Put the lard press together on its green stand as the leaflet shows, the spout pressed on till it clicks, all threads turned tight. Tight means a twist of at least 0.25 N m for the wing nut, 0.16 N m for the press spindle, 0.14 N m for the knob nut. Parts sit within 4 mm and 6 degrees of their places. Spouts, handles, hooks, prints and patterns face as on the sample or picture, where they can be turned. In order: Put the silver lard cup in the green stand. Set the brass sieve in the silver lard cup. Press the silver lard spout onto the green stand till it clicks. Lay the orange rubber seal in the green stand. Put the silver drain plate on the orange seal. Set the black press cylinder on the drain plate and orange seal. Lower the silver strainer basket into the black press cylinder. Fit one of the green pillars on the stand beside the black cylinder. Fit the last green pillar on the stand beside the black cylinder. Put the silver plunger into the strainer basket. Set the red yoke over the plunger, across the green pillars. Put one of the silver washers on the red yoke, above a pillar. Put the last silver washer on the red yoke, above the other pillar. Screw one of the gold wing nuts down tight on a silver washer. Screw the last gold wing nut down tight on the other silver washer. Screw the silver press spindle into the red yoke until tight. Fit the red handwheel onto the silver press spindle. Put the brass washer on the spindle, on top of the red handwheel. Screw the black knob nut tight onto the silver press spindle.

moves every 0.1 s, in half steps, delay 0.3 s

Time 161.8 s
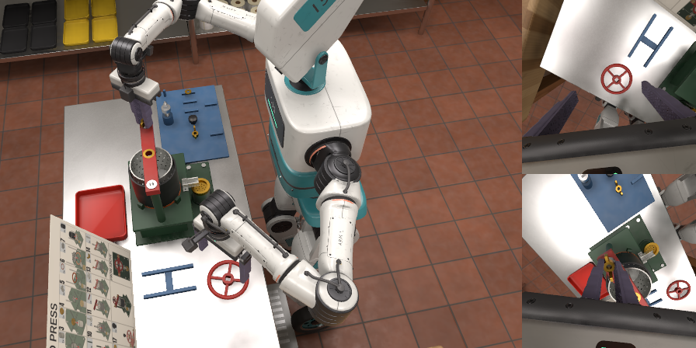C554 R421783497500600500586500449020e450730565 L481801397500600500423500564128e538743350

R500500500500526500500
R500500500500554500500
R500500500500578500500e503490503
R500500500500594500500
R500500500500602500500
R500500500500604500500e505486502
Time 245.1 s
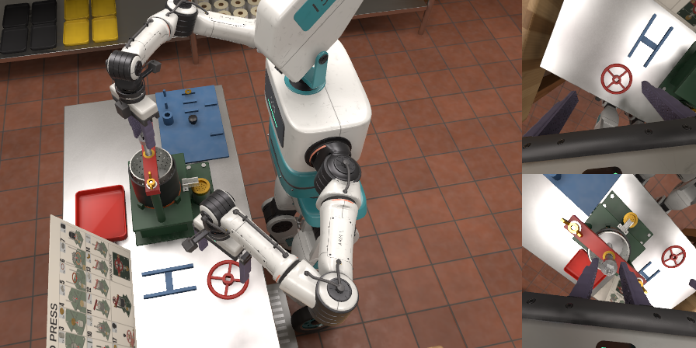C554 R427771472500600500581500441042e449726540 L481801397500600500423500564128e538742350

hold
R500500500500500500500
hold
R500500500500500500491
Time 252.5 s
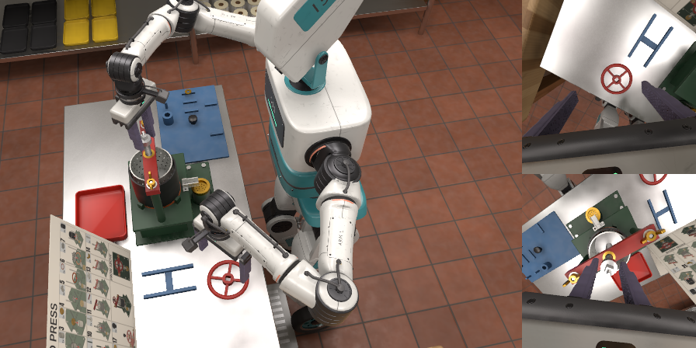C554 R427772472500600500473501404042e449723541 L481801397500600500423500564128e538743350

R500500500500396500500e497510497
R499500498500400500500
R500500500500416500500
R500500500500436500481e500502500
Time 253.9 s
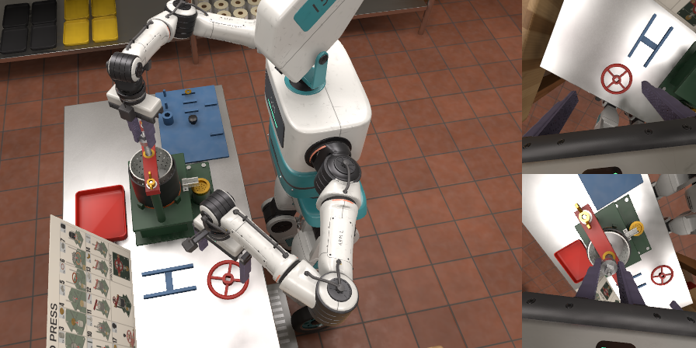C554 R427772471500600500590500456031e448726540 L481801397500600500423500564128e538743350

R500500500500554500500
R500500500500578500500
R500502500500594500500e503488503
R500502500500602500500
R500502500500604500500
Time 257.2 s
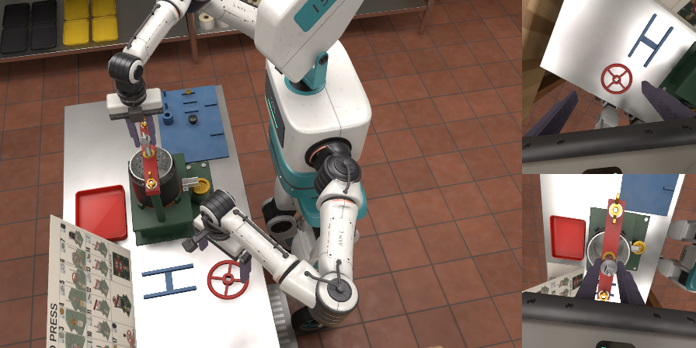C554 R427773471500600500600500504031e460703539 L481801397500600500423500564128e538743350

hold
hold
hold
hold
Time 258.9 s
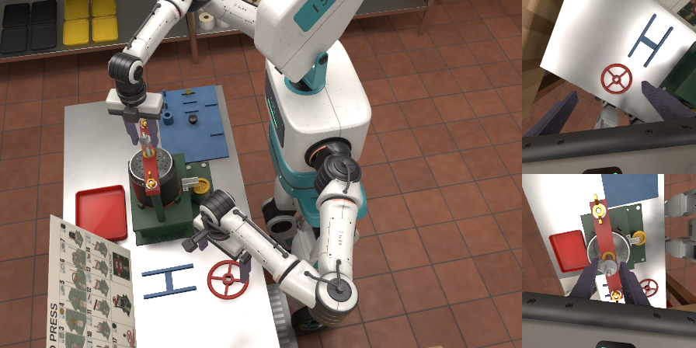C554 R427774471500600500599500488042e460702539 L481801397500600500423500564128e538743350

R500500500500398500500
R500498500500396500500
R501500502500396500500e487516506
R500502500500396500500
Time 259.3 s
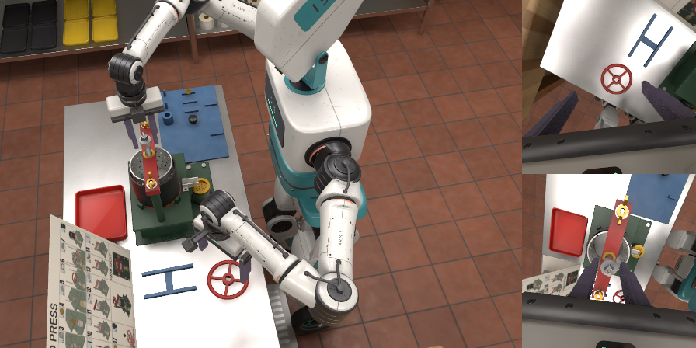C554 R427774471500600500587500548042e458706540 L481802397500600500423500564128e538743350

R500500500500396500500
R500500500500398500500e490518502
R500500500500398500500
R500500500500396500500e493514499
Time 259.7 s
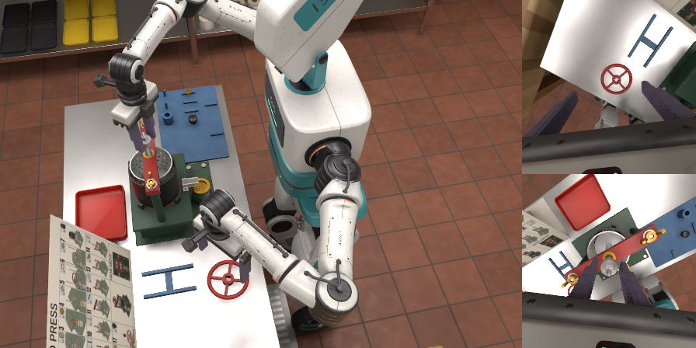C554 R427774471500600500527500596042e455711541 L481801397500600500423500564128e538743350

R500500500500396500500
R500500500500396500500
R500500500500396500500e493514499
R500500500500396500500
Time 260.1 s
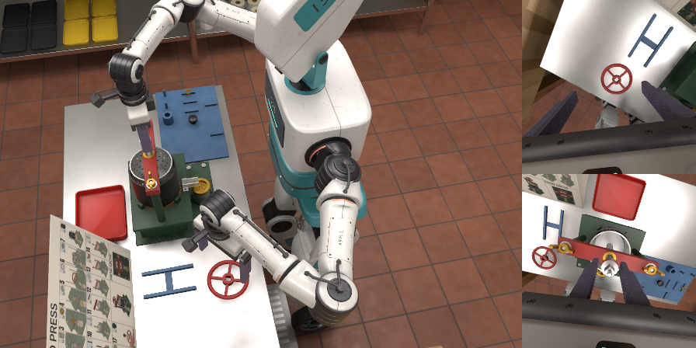C554 R427774472500600500452500588042e453714542 L481802397500600500423500564128e538743350

R500500500501396502500
R500502500501396502500e495512498
R500500500500396500500
R500500500500396500500
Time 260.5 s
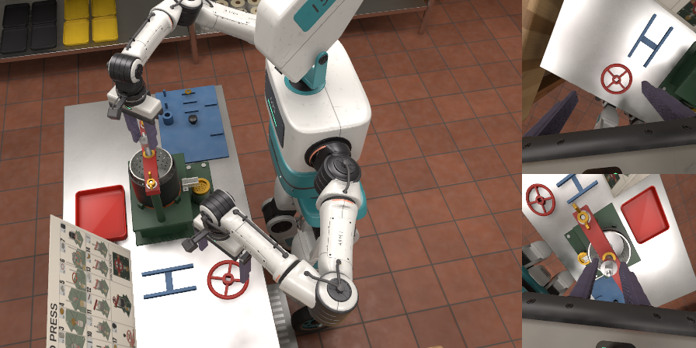C554 R427774471500600500404500528042e451718542 L481801397500600500423500564128e538743350

R500500500500396500500e495512498
R500500500500396500500
R500500500500396500500
R500500500500398500500e497508499
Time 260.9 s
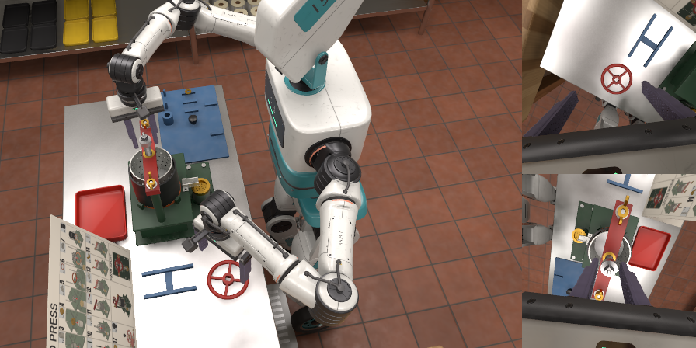C554 R427774471500600500413500451042e450721541 L481801397500600500423500564128e538743350

R500500500500398500500
R500500500500396500500
R500502500500396500500e497508497
R500500500500396500500
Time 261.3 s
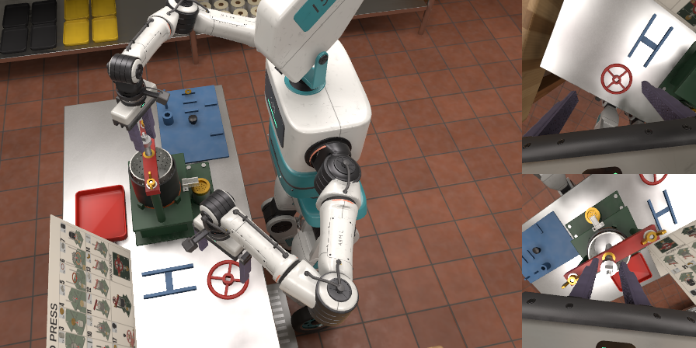C554 R427774472500600500472500404042e449723541 L481801397500600500423500564128e538743350

R500500500500396500500
R500500500500398500500
R500500500500414500500e499506503
R502500499500436500481
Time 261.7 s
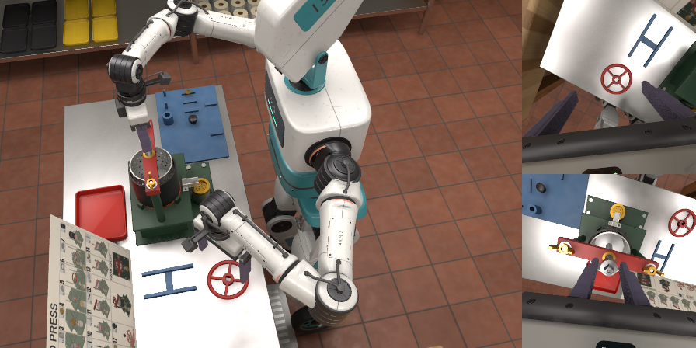C554 R427774472500600500548500412042e448726540 L481801397500600500423500564128e538743350

R500500500500462500500
R500500500500484500500
hold
hold
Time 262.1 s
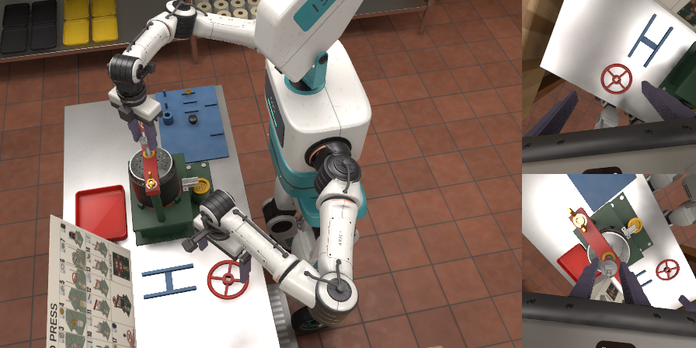C554 R427774471500600500588500453042e448727540 L481801397500600500423500564128e538743350

hold
hold
R500500500500500500491
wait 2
R500500500500526500500
R500500500500554500500
R500500500500578500500e503488503
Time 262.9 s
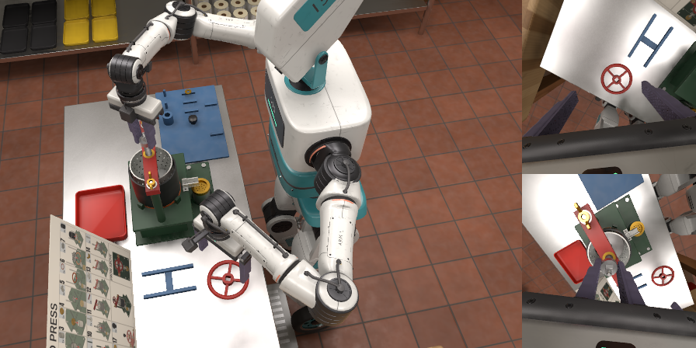C554 R427774472500600500590500456031e448727540 L481801397500600500423500564128e538743350

R500500500500594500500
R502500499500602500500
R502500499500604500500e504490505
R502500499500604500500
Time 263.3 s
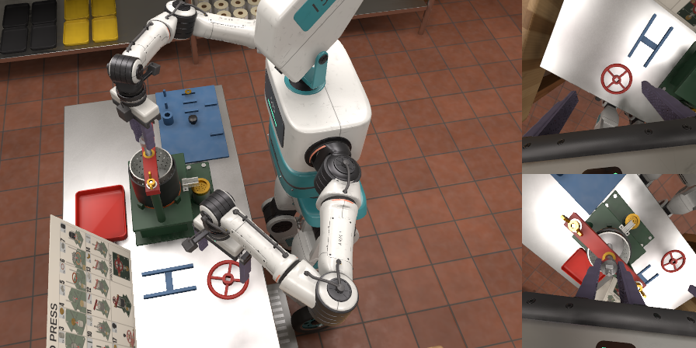C554 R427774472500600500562500421031e448726541 L481801397500600500423500564128e538742350

R502500499500604500500
R502500499500604500500e505486502
R502500499500604500500
R502500499500604500500
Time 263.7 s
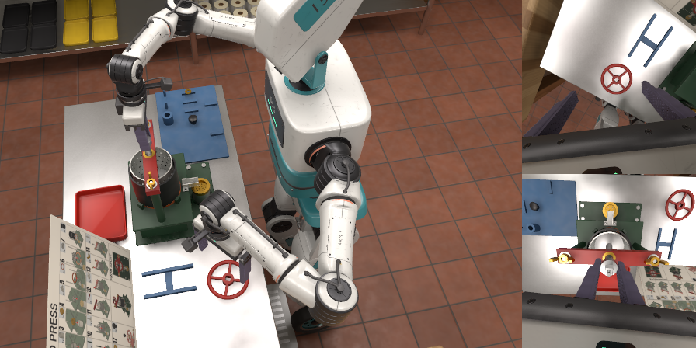C554 R427774472500600500488500401031e449724541 L481802397500600500423500564128e538743350

R501500497500604500500e504486500
R501500497500604500500
R501500497500604500500
R501500497500604500500e506484499
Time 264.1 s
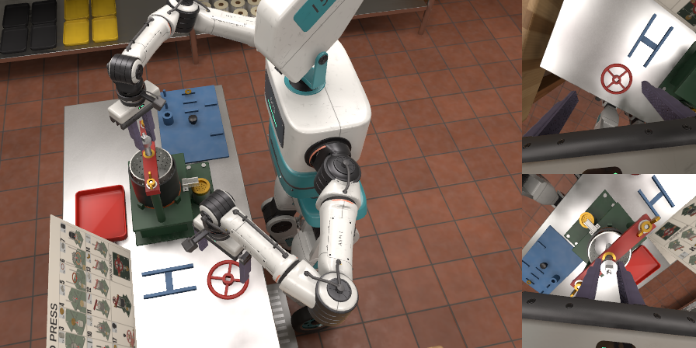C554 R427774472500600500421500438031e450721542 L481801397500600500423500564128e538743350

R501500497500604500500
R499500498500604500500
R499500498500604500500e507484497
R499500498500604500500
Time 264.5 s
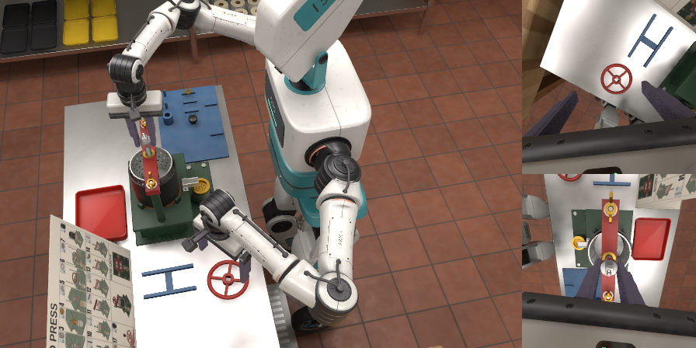C554 R427774472500600500401500512031e451718542 L481801397500600500423500564128e538743350

R499500498500604500500
R499500498500604500500e509480496
R499500498500604500500
R499500498500604500500
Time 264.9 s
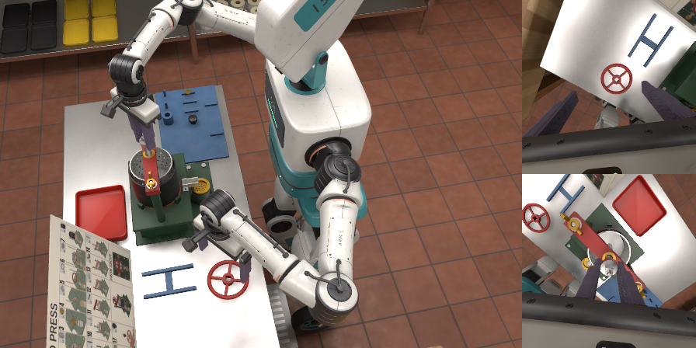C554 R427774472500600500438500579031e453715542 L481801397500600500423500564128e538743350

R499500498500604500500e511480495
R499500498500604500500
R500500500500604500500
R500500500500604500500e513480494
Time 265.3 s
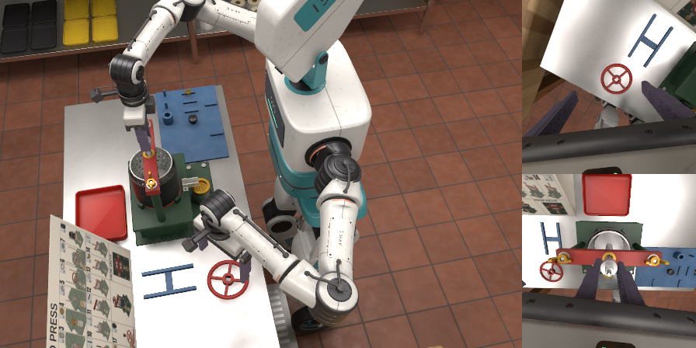C554 R427775472500600500512500599031e455711541 L481801397500600500423500564128e538743350

R500500500500604500500
R500500500500604500500e514478492
R500500500500600500500
R500500500500584500500
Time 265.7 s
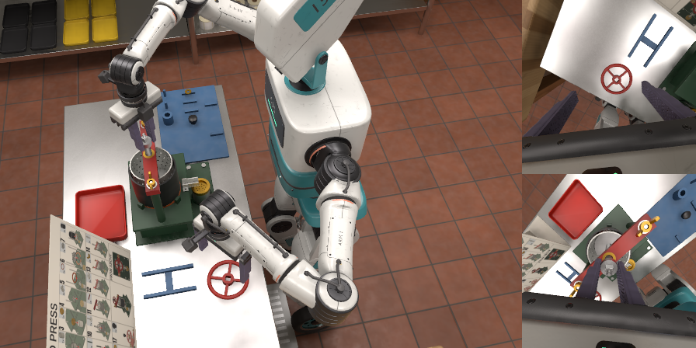C554 R427775471500600500579500562031e457707540 L481802397500600500423500564128e538743350

R500500500500564500511
R500500500500538500500e508490494
R500500500500516500500
hold
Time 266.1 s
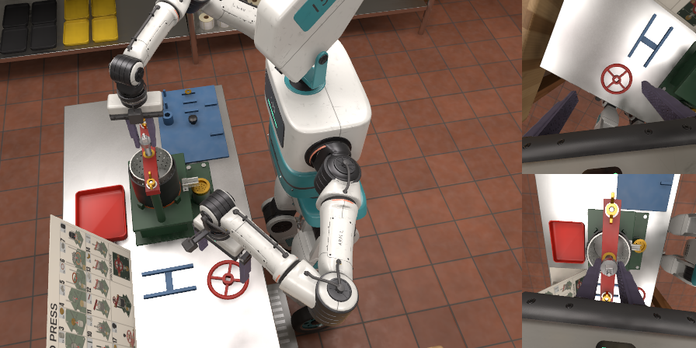C554 R427775471500600500600500498031e460704539 L481801397500600500423500564128e538743350

hold
hold
hold
R500500500500476500500
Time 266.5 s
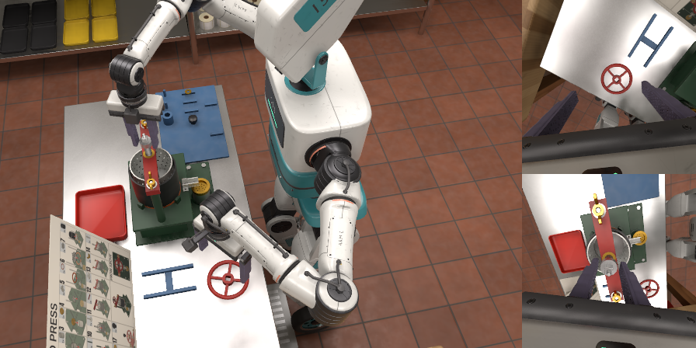C554 R427775471500600500599500486042e460703539 L481801397500600500423500564128e538743350

R500500500500448500500
R500500500500422500500
R500500500500404500500e487516506
R500500500500398500500
R500500500500396500500
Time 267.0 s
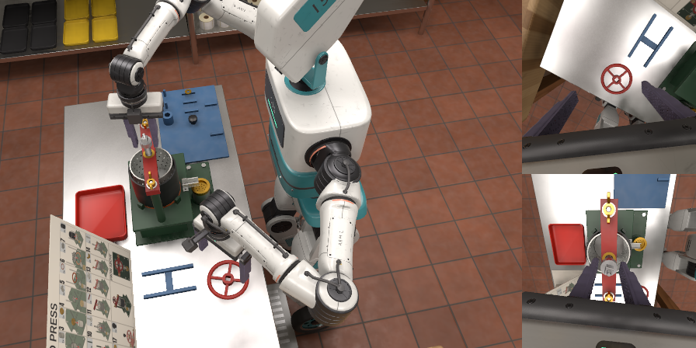C554 R427775471500600500598500521042e458705540 L481801397500600500423500564128e538743350

R500502500502396499500e490518502
R500500500500396500500
R502498499500396500500
R500500500500398500500e490518502
